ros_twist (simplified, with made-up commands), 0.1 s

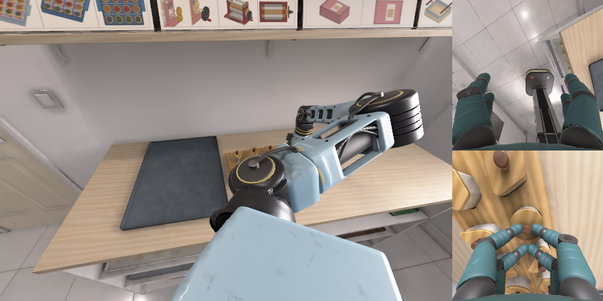R -44 -686 70, 0 0 -100, -24 97 0, 11, tips 19 -15 131, 19 13 131, -19 6 129, -19 -6 129. L 545 190 311, 0 0 -100, 0 -100 0, 112, tips 19 66 131, 19 -66 131, -19 -66 131, -19 66 131. Base. Head -70 42. Camera 80 -79 578, 25 -70 -67, -94 -34 0

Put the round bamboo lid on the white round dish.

right_twist: {linear: {x: 0.000, y: 0.000, z: 0.000}, angular: {x: 0.00, y: 0.00, z: 0.00}}
right_gripper: {position: 0.017}
right_thumb: {thumb_x: 0.001, thumb_y: -0.025, thumb_z: 0.000}
right_index: {index_x: 0.000, index_y: 0.026, index_z: 0.004}
right_middle: {middle_x: 0.000, middle_y: 0.024, middle_z: 0.003}
right_ring: {ring_x: 0.000, ring_y: -0.025, ring_z: 0.002}
left_twist: {linear: {x: 0.000, y: 0.000, z: 0.000}, angular: {x: 0.00, y: 0.00, z: 0.00}}
left_gripper: {position: 0.112}
left_thumb: {thumb_x: 0.000, thumb_y: 0.000, thumb_z: 0.000}
left_index: {index_x: 0.000, index_y: 0.000, index_z: 0.000}
left_middle: {middle_x: 0.000, middle_y: 0.000, middle_z: 0.000}
left_ring: {ring_x: 0.000, ring_y: 0.000, ring_z: 0.000}
cmd_vel: {linear: {x: 0.000, y: 0.000}, angular: {z: 0.00}}
head: {pan: 0.00, tilt: 0.00}
